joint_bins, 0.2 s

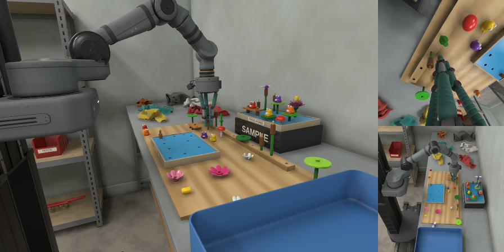R joints -54 39 54 81 -15 53 13, 580 236 43, -1 -1 -100, -21 -98 1, 13. Torso joints 761. Base. Camera 220 -595 279, 30 92 -26, 95 -32 -5

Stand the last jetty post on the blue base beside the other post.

128 128 126 130 128 129 128 17 128 128 128 128
